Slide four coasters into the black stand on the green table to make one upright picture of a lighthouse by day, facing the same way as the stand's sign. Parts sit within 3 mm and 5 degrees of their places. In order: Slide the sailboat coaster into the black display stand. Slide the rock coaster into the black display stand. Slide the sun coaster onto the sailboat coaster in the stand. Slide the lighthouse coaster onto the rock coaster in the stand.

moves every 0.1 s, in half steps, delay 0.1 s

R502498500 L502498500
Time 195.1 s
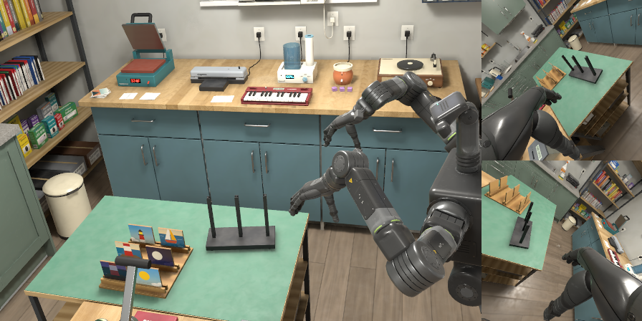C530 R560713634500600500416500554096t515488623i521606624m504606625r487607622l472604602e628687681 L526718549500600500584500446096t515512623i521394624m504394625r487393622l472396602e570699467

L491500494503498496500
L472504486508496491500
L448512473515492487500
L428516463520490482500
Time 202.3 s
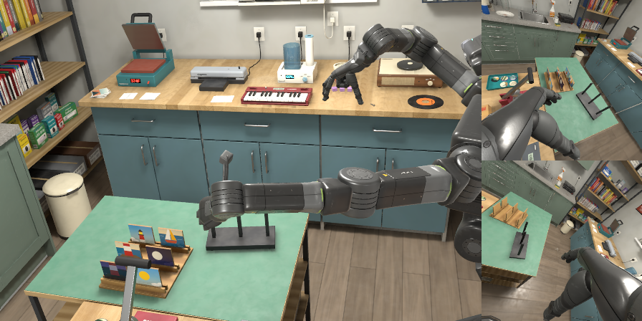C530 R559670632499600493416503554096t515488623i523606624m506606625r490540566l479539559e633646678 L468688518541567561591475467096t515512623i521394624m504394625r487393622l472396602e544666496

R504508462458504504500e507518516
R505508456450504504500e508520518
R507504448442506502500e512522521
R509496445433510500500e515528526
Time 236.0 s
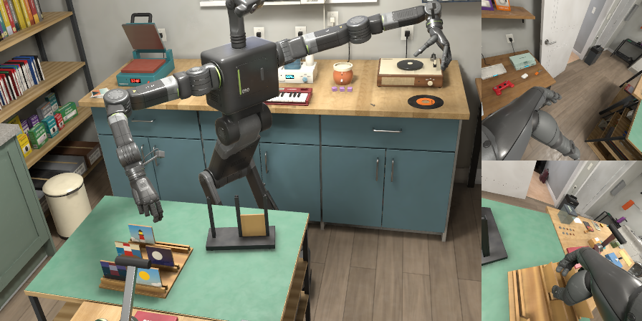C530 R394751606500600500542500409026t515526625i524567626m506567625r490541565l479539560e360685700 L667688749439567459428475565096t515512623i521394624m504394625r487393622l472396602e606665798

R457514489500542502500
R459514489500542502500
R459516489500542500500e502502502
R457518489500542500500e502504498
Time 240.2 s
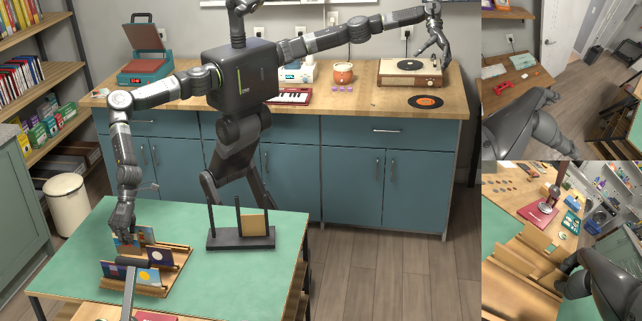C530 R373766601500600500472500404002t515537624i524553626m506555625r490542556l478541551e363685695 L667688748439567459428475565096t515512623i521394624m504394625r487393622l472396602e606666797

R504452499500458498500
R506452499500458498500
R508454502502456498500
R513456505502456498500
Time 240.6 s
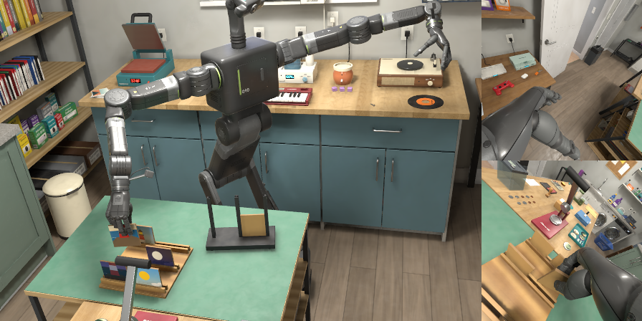C530 R373757601501600501499501400002t515537624i524553626m506555625r490542556l478541551e361685699 L667687748439567459428475565096t515512623i521394624m504394625r487393622l472396602e606666797

R517458506502456498500
R521460506502456498500
R525466509502456498500
R527468510502458498500
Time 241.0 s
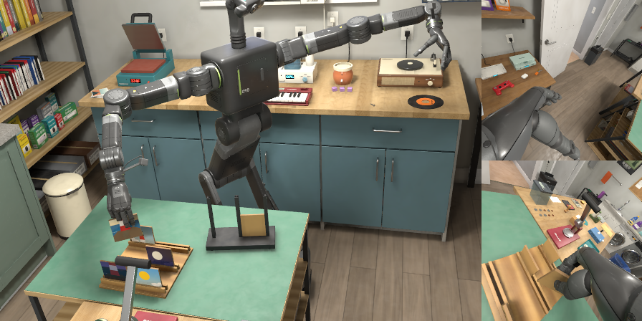C530 R377750602501600503528503404002t515537624i524553626m506555625r490542556l478541551e361686699 L667688748439567459428475565096t515512623i521394624m504394625r487393622l472396602e606666797

R531472510502458498500
R533474509502458498500
R533476509500458498500
R535478509500458498500
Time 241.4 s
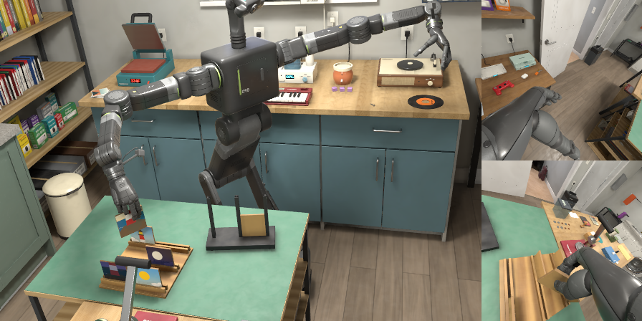C530 R383745604501600505554503416002t515537624i524553626m506555625r490542556l478541551e362686697 L667688748439567459428475565096t515512623i521394624m504394625r487393622l472396602e606666797

R534480511502458498500
R536482512502456498500
R536480512502456498500
R534482511502458498500
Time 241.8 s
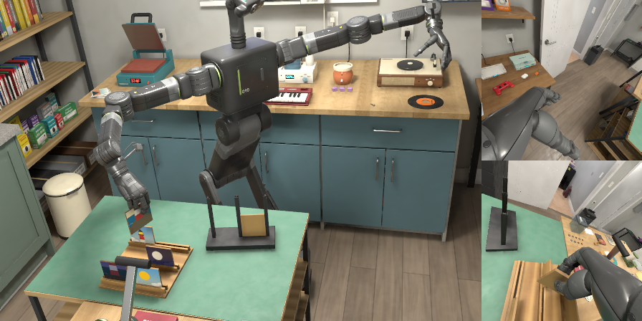C530 R389741606501600505575503434002t515537624i524553626m506555625r490542556l478541551e364685693 L667688748439567459428475565096t515512623i521394624m504394625r487393622l472396602e606666797

R534482511502458498500
R534482511502458498500i498493498r500501500
R534482511502458498500
R534480511502458498500
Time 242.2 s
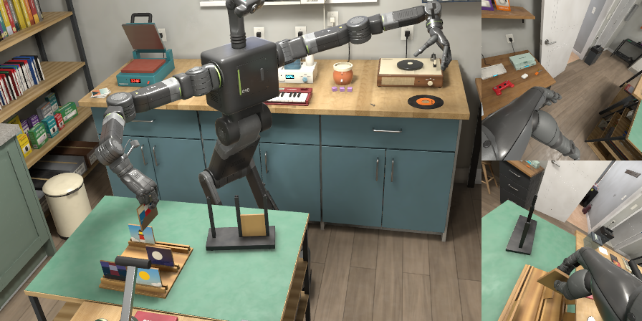C530 R396738608500600507591503458002t515537624i524553626m506555625r490542556l478541551e367684688 L667688748439567459428475565096t515512623i521394624m504394625r487393622l472396602e606666797

R534482513502458498500
R536482512502456498500
R534482511502458498500
R534482511502458498500
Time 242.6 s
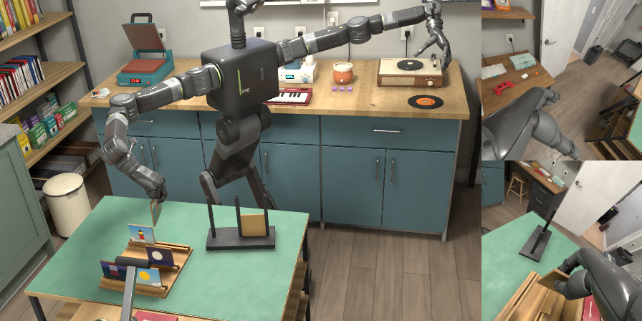C530 R403735610499600508599502486002t515537624i523553626m506555625r490543556l478541551e372683682 L667688748439568459428475565096t515512623i521394624m504394625r487393622l472396602e606666797

R534482513502458500500
R534482513502458500500
R534480511502458498500e533486470
R534480511502458498500e535484469
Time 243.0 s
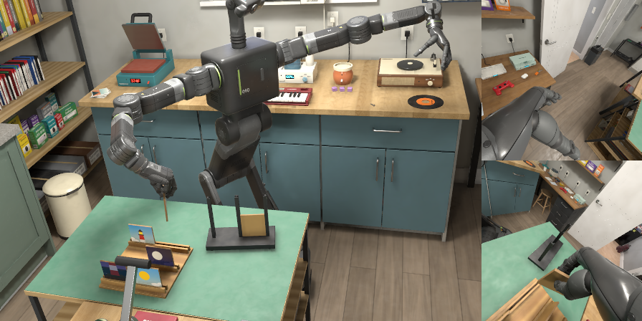C530 R410731613497600509599502517002t515537624i523553626m506555625r490543556l478541551e377682676 L667688748439567459429475565096t515512623i521394624m504394625r487393622l472396602e606665798

R536480512502456498500e535482469
R536484514502458498500
R536484514502458498500
R536486514502458498500
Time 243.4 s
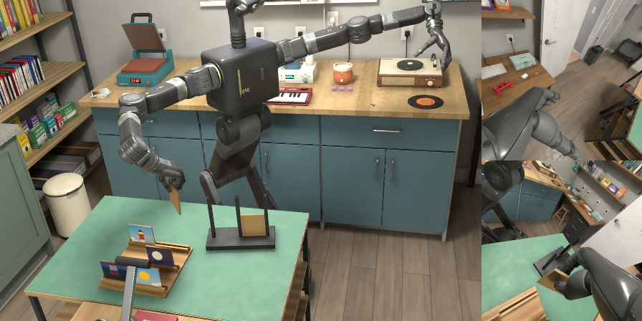C530 R416728615496600509591500541002t515537624i523553626m506555625r490543556l478541551e383679671 L668688748439567459428475565096t515512623i521394624m504394625r487393622l472396602e606665798

R536486514502458498500
R538488514502458498500
R538490514502458498500
R538492514502458498500
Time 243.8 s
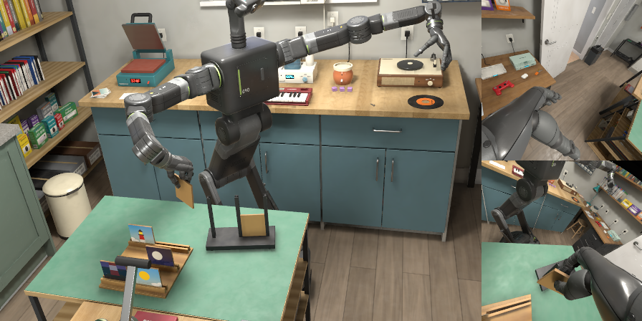C530 R424726617494599509576499565002t515537624i523553626m506555625r490543556l478541551e389678666 L668688748439567459428475565096t515512623i521394624m504394625r487393622l472396602e606665798

R538494514502458498500
R539496516502458498500
R539498516502456500500
R539498516502458498500e537490481
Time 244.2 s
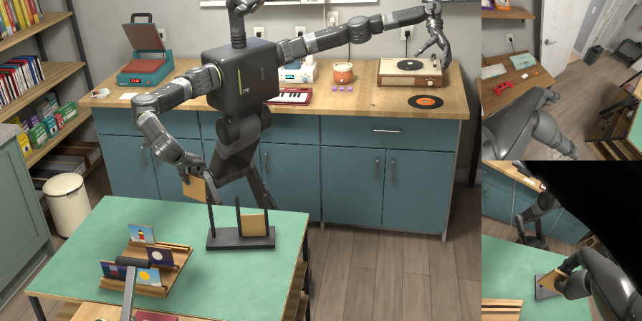C530 R432726620492599508551497586002t515537624i523553626m506555625r490543556l478541551e396677662 L668688748439567459428475565096t515512623i521394624m504394625r487393622l472396602e606665798

R540498514502458498500e539488481
R542498515502458498500e540482484
R541498517502458498500e542474484
R543498517502460498500e542476486
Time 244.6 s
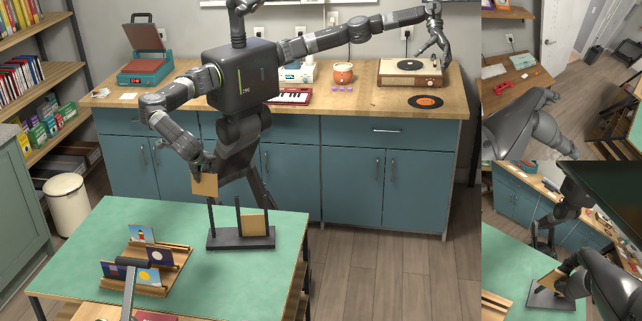C530 R439726622491599507529496596002t515537624i523553626m506555625r490543556l478541551e404674659 L668688748439567459428475565096t515512623i521394624m504394625r487393622l472396602e606665798

R545498518500466498500e537482487
R543504517500476498500e533494487
R540508514500488500500
R529512510
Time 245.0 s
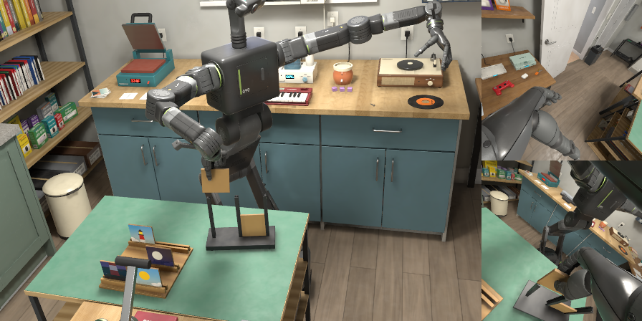C530 R448726625491599506508495600002t515537624i523553626m506555625r490543556l478541551e410672657 L668688748439567459428475565096t515512623i521394624m504394625r487393622l472396602e606666798

R515512505
R502508502
R498504502500500498500
hold
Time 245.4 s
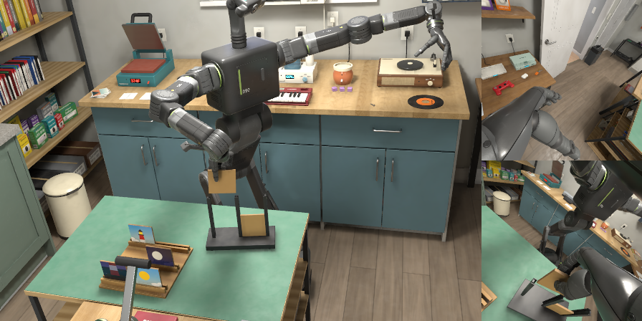C530 R451729626490599506508495600002t515537624i523553626m506555625r490543556l478541551e411672656 L668688748439567459429475565096t515512623i521394624m504394625r487393622l472396602e606666798

hold
Rt502508498i499494497m500497499
hold
hold
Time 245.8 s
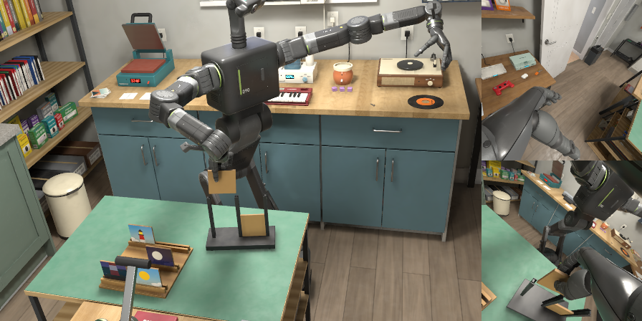C530 R451729626490599506507494600002t515536624i523552625m506555625r490543556l478541551e411673656 L668688748439567459428475565096t515512623i521394624m504394625r487393622l472396602e606666798

R496498501
hold
hold
R496498501
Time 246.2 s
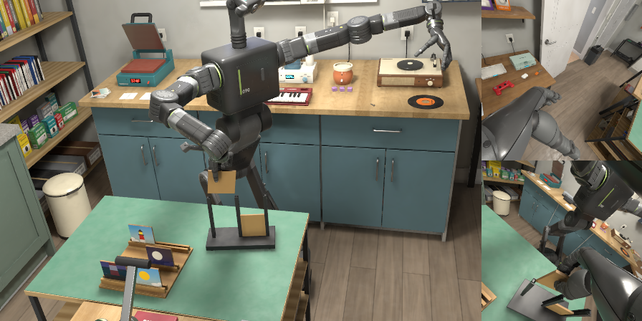C530 R451729626490599506507494600002t515537625i524552625m507555626r490543556l478541551e411673656 L668688748439567459428475565096t515512623i521394624m504394625r487393622l472396602e606666798

hold
hold
R499498506494510499500
R498500510491518496500
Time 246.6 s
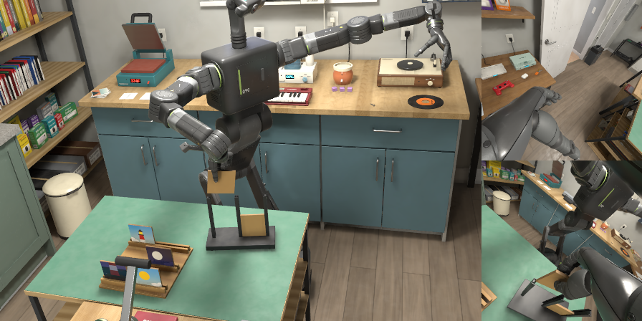C530 R451729626491599505509495599002t515536625i524552625m507555626r490543556l478541551e410672657 L668688748439567459428475565096t515512623i521394624m504394625r487393622l472396602e606666798

R496504509491520496500
R494508507495516497500
R497512504496508499500
R500516502
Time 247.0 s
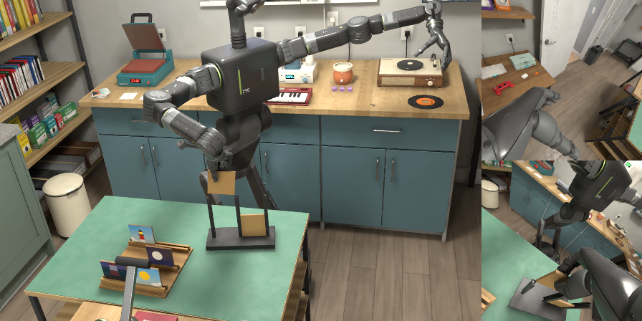C530 R451730627493600501520500598002t515536625i524552625m507555626r490543556l478541551e404673658 L668688749439567459428475565096t515512623i521394624m504394625r487393622l472396602e606666798

R504516501
R506512499
R504512501500500498500t503509497m499496498
R498514502
